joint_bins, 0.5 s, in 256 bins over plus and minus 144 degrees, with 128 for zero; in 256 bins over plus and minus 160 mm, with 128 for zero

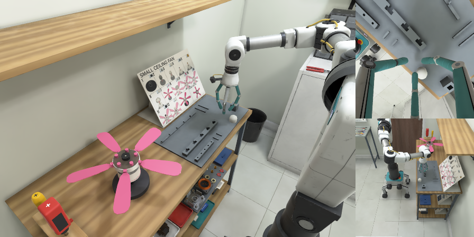R joints 81 76 -92 104 -95 79 -79, 439 -378 910, 0 1 -100, 29 -96 -1, 35, tips 0 -24 200, 20 12 199, -20 12 199. Torso joints 408. Base. Camera 95 470 1544, 47 -63 -61, -80 -60 0

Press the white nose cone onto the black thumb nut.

124 131 127 124 128 123 125 50 128 128 128 128 128 128 128 128 128 128 128 128 128
